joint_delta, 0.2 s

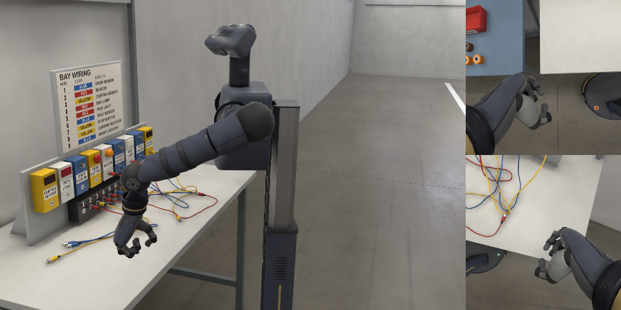R joints -56 27 84 117 73 -107 2, 63 -546 209, -36 41 -84, 71 -47 -53, 10, tips 18 29 107, 17 65 108, 6 43 75, -10 40 66, -22 39 60. L joints 28 109 -53 110 105 -56 15, 309 492 209, -50 -21 -84, -84 -12 53, 10, tips 17 -29 107, 17 -65 108, 7 -43 74, -10 -40 66, -21 -39 59. Torso joints 830. Base. Camera 120 1586 803, -3 -96 -29, -100 3 2

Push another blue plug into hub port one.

R500501500498500500500501t500499500i500500500m500500500r500500500l500500500 L500501499501500501500501t500501499i500500500m500499500r500500500l500500500 B500500567
